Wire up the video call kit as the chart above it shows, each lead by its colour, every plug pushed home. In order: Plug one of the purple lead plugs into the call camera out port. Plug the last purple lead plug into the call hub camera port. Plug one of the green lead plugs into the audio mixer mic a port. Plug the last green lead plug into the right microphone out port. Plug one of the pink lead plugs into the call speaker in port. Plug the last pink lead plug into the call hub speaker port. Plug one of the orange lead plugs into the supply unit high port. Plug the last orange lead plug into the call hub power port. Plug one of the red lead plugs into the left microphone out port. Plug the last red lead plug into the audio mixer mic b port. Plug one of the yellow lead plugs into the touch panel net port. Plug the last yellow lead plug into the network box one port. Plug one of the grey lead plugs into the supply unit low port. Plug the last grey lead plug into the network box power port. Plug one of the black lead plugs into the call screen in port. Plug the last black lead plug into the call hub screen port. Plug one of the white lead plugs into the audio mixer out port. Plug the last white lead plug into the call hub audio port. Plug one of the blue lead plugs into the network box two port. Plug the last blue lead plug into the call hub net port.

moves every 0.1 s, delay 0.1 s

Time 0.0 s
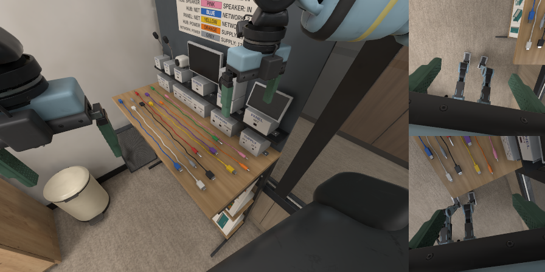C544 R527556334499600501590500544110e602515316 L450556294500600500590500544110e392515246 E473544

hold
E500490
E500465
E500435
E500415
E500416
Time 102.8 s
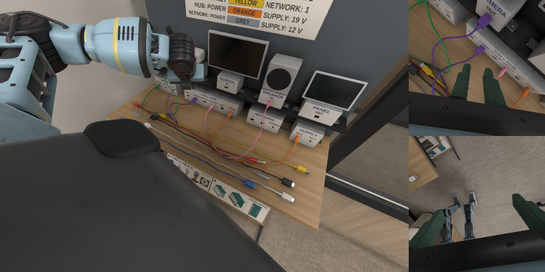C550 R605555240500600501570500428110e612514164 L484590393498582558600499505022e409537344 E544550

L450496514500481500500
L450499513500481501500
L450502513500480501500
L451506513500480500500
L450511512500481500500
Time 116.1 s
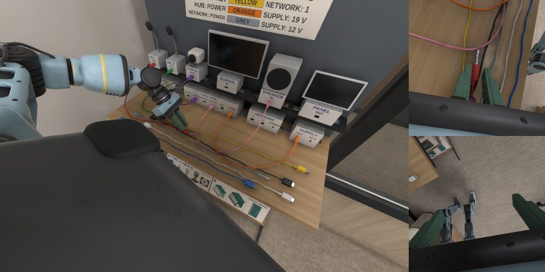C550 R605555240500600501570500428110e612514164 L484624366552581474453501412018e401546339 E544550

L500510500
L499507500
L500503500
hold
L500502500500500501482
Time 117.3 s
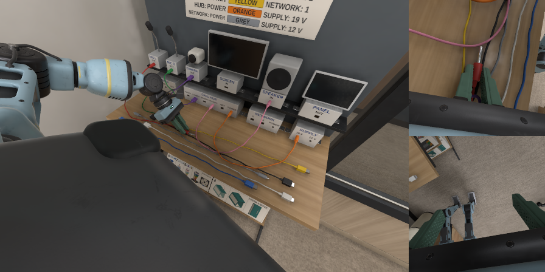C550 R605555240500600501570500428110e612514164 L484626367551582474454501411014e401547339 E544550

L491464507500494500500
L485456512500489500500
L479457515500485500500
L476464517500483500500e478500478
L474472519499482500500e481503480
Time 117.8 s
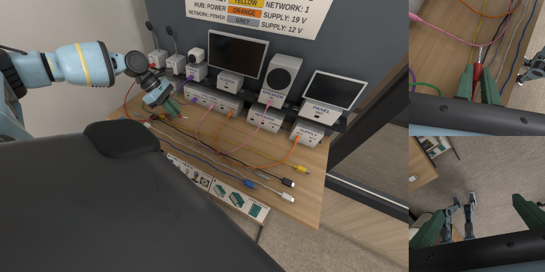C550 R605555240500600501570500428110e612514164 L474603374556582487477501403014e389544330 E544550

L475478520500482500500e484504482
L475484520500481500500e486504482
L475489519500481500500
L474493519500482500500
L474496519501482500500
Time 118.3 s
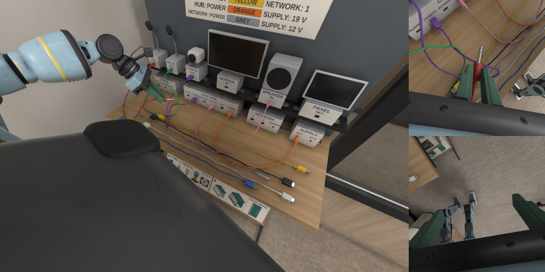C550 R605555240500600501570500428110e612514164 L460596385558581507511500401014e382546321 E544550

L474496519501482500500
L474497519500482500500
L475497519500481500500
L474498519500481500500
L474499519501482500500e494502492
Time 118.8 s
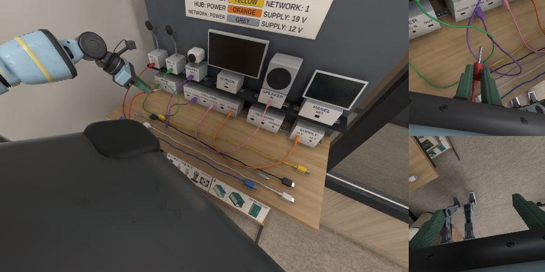C550 R605555240500600501570500428110e612514164 L446595395552581526544500410014e378546316 E544550

L474501519501482500500e496502495
L475504519500481500500e497501496
L475508519500481501500e498500499
L475515519500482501500
L475521520501482500500
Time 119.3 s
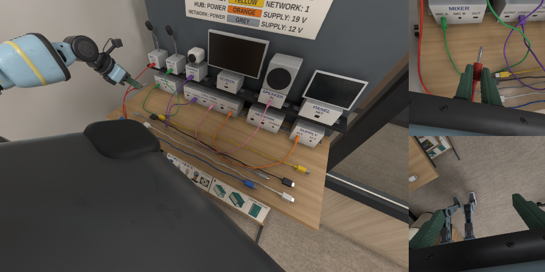C550 R605555240500600501570500428110e612514164 L433600406540581542572501430014e376546314 E544550

L481530522501482500500
L490535524500483500500
L510532526500489500500
L529527527500494501500
L538523526
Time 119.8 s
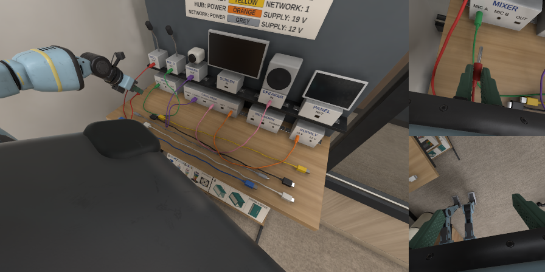C550 R605555240501600501570500428110e612514164 L437616419530581550585501447014e385545325 E544550

L537520523
L527515517
L516509511
L507505505
hold
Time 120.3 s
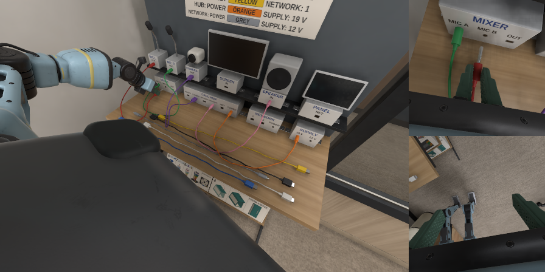C550 R605555240501600501570500428110e612514164 L447621426530581550585501447014e397546336 E544550

hold
hold
L502498503501500499500
L505497506501500498500
L506498507
L505499507
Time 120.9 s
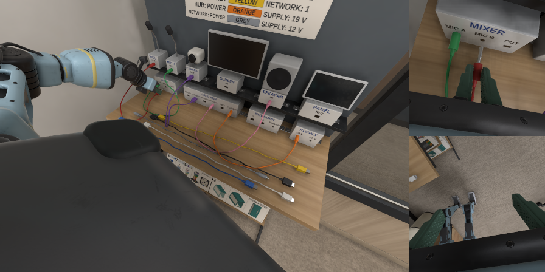C550 R605555240500600501570500428110e612514164 L449621428532580551585500447014e398546337 E544550

L505500509
L506500511
L505500507
hold
hold
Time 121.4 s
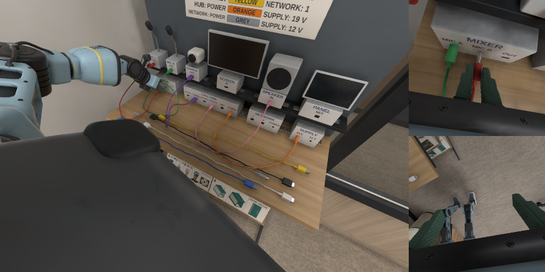C550 R605555240500600501570500428110e612514164 L450621431531580551585500447014e402547340 E544550

hold
L503500504
L505500507
L506500509
L506500509
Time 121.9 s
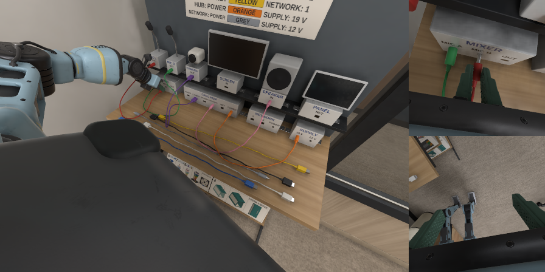C550 R605555240501600501570500428110e612514164 L452621433531581550585500447014e405547341 E544550

L507500509502500499500e510498507
L508500512
L510500515504500498500
L510500516504500498500
L507500509
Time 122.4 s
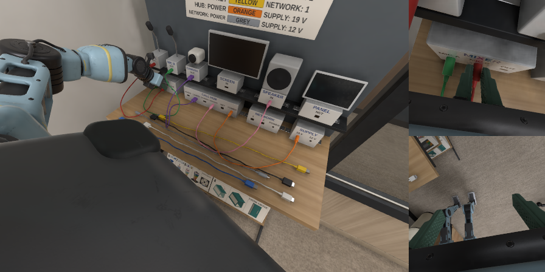C549 R605555240501600501570500428110e612514164 L453621437531580551585500447014e408547344 E544550

hold
L506500508503500498500
hold
hold
L503500503501500500500
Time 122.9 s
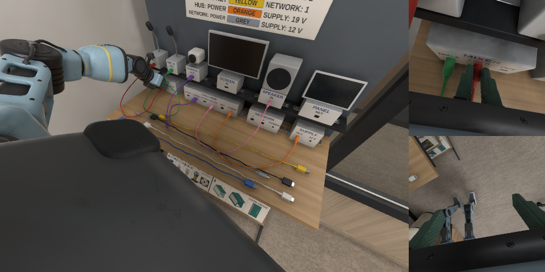C549 R605555240501600501570500428110e612514164 L454621437532580551585500447014e409547344 E544550

L500499498500500500500
L499499497
L500500497
hold
hold
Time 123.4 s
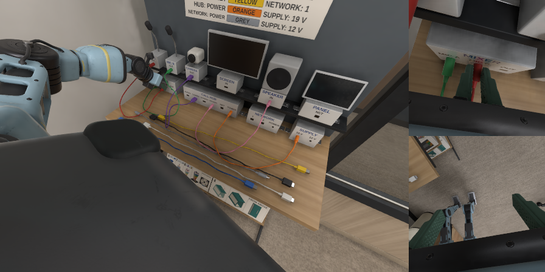C550 R605555240500600501570500428110e612514163 L453621436532580551585500447014e407547343 E544550

L500500497499501500510
L500500497499501500507
L499499498500500500500
hold
L499499499
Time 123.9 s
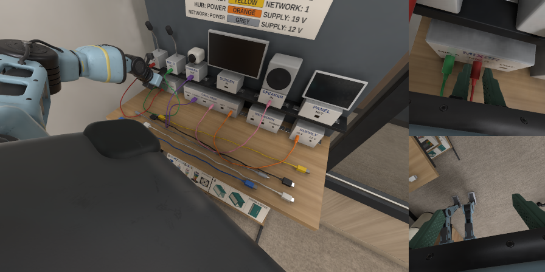C550 R605555240500600501570500428110e612514164 L453621435532580551585500447021e407547343 E544550

L496494495
L489488489501500500500
L476483482
L465480476
L461477472
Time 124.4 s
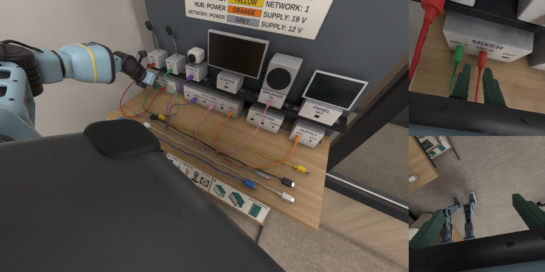C550 R605555240500600501570500428110e612514164 L441613426531579552585501447021e394545334 E544550

L465475472500502500500
L485468473500505500500
L507461474499507500500e483502478
L525461475499509500500e491503488
L534466476499511500500e497502496
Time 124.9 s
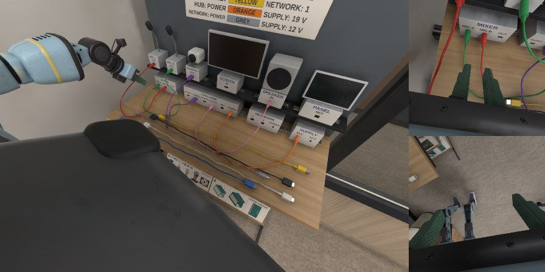C550 R605555240500600501570500428110e612514164 L441595412537580548579501438021e381546321 E544550

L541474475499512500500
L545482473499513500500
L548490472500514500500
L549495471500514500500
L549498471499513499500
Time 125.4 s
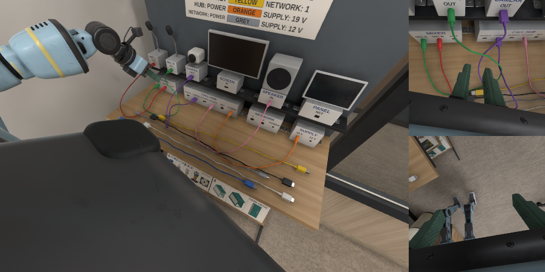C550 R605555240500600501570500428110e612514164 L465587397547580537562501421021e383545323 E544550

L548499471499513499503
L548500471500514500500
L548501471500514500500
L548502471499514500500
L547503471499513500500
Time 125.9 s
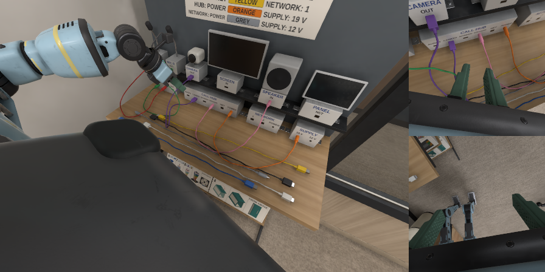C550 R605555240501600501570500428110e612514164 L488588383554580525542500409024e391543332 E544550

L547504471500513500500
L547506472500513500500
Re500500501 L548506472500514500500e531495522
L547505471500513500500
L547501472500513500500
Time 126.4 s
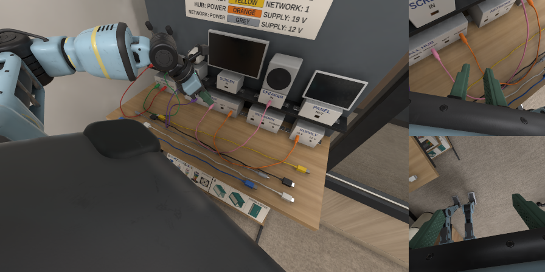C550 R605555240501600501570500428110e612514164 L514590367558580512519500402024e407541343 E544550

L547501471499513500500
L547498472500513500500e540494517
L547497471500513500500e542493515
L547495472500513500500e545494513
L546497471500513500500e546496510
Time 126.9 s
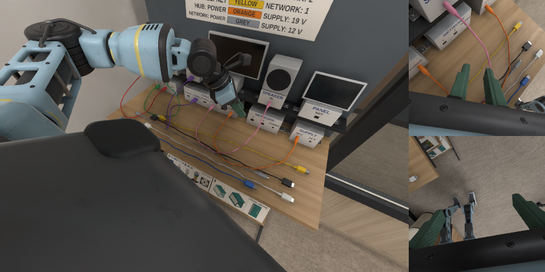C550 R605555240500600500570500428110e612515164 L539590351559581497495500400024e430539351 E544550

L547496472500513499500
L547500472500513500500
L545508472500513500500
L545511473500513500500e548507499
L542520474500512500500e548509496
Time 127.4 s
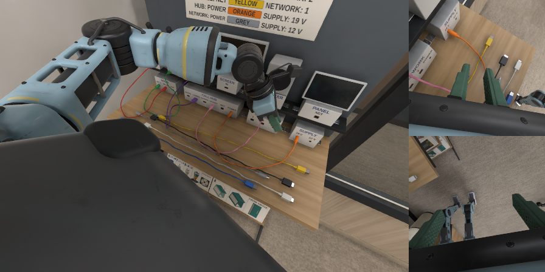C550 R605555240501600501570500428110e612515164 L563592335556581482470500404024e457541353 E544550

L540525476500511500500e545513493
L536531478500510499500e540519491
L532537480500509499500e537523489
L528540483500507500500e533525487
L524538486500506500500e529525486
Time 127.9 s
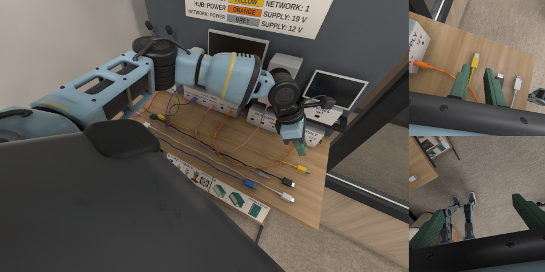C550 R605555240501600501570500428110e612514164 L583611322551581472453500412024e478550347 E544550

L515531491500504500500e519519489
L506520496
L502509500500500499500
hold
hold
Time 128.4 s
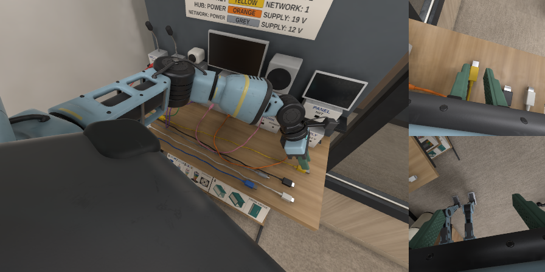C550 R605555240501600501570500428110e612514164 L586619321551581470450500413024e484557343 E544550

hold
L499508501501501501496
L499516501502502501500
L500519500
L500515501501501500500
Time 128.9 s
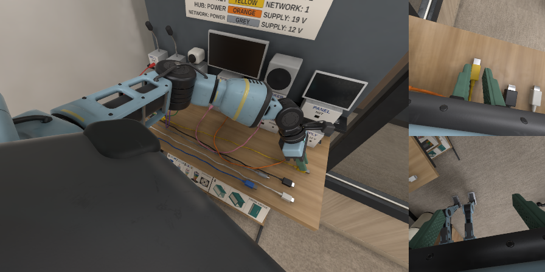C550 R605555240500600501570500428110e612514164 L586624321550582471449501414020e485560342 E544550

L500510500
L500506500
L500504500
hold
hold
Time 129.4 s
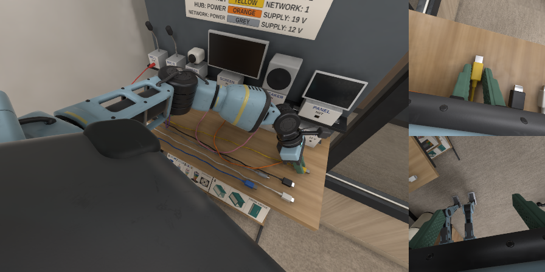C550 R605555240500600501570500428110e612514164 L586627321550582471448501414020e485562342 E544550

L500499500500500500480
hold
L500500500
hold
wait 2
L501490500500499500500
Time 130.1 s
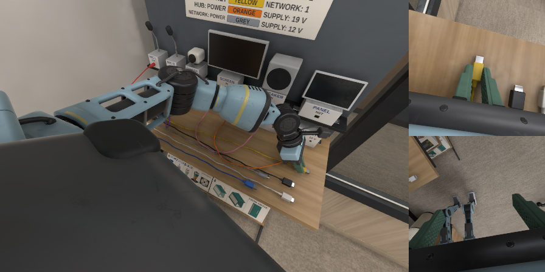C550 R605555240500600501570500428110e612514164 L586627321550582471448501414015e485562342 E544550

L502479499500498500500
L507465496500494500500e503475504
L513456492500490501500e507467502
L518452489500486501500e513464498
L519454488500484501500e513465495
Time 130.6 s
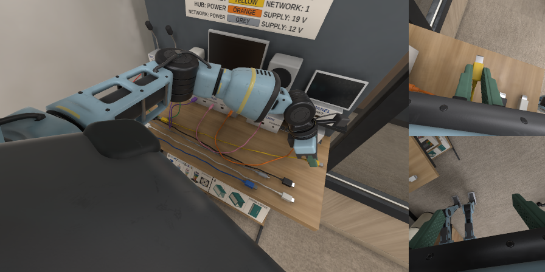C550 R605555240500600501570500428110e612514164 L591608318553582478461501408015e488548342 E544550

L518455488500483500500e515465492
L516456489500482500500
L513459490500482500500
L510463492500482500500
L506468495501481500500
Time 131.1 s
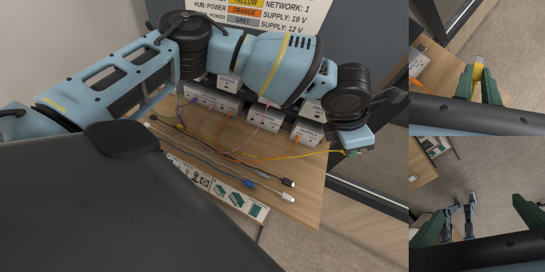C550 R605555240500600501570500428110e612514164 L599584312557582498496501400015e495531337 E544550

L502473497501481500500
L499480500500482500500e505479491
L496486503500482500500e503483493
L494495506500482500500e502486494
L493501509500482500500e502493496
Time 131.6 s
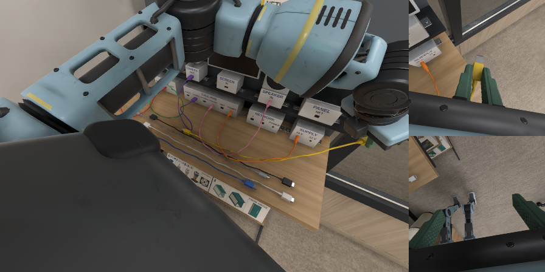C550 R605555240501600501570500428110e612514164 L598576313555582516527501404015e497521333 E544550

L492507512500482500500e504499497
L491510514500482500500e504499497
L490514515500482500500
L490517517500482500500
L492517521500482500500
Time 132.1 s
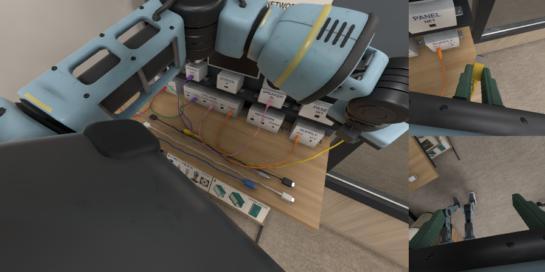C550 R605555240500600501570500428110e612514164 L593583322546582535560500420015e498521332 E544550

L493518525500482500500
L493519529501482500500
L495518532501482500500e505508498
L498519534501484500500
L502519534501486500500
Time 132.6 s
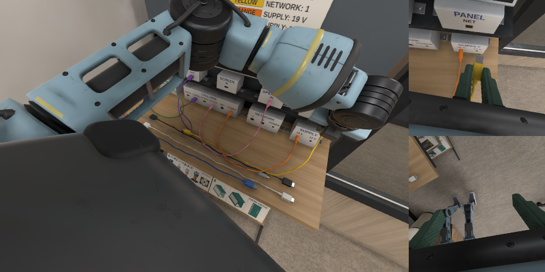C550 R605555240501600501570500428110e612514164 L591593338532581548582501443015e501527331 E544550

L504516526500492500500
L506510516500497499500
L504504507
L501501502
hold
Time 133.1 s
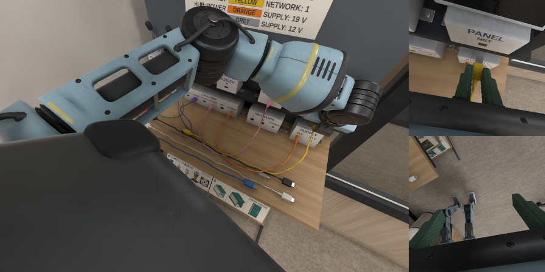C550 R605555240500600501570500428110e612514164 L593597345531581550585500447015e503532331 E544550

hold
L503498504
L505497508500500499500
L505498507
L504499506
L505500507
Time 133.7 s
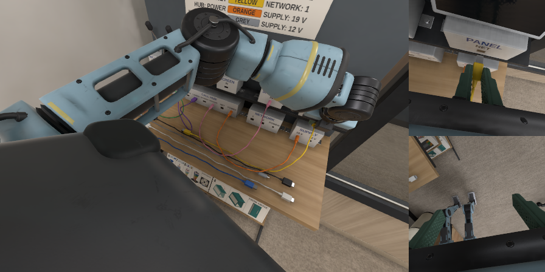C550 R605555240500600501570500428110e612514164 L595596347531581550585500447015e504533330 E544550

L505500508
hold
hold
hold
L504500506501501499500
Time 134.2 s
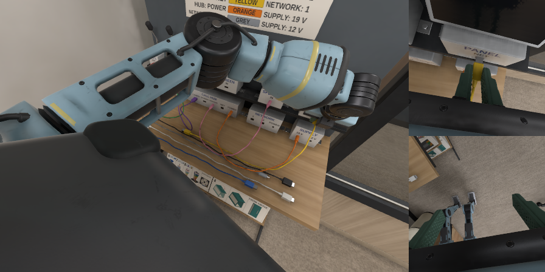C550 R605555240501600501570500428110e612514164 L596596349531581550585500447015e505534330 E544550

L506500510502501499500
L508500512502500499500
L508500514503500498500
L507500512
L506500510
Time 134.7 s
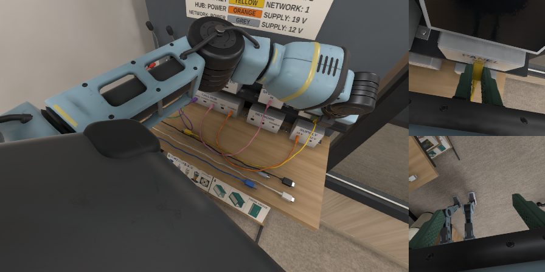C549 R605555240501600501570500428110e613514164 L598596352531581550585501447015e506535329 E544550

hold
hold
L502500504501500499500e499496500
L499500499500500499500e498495502
L499500497e497496502
L499500498500500500500
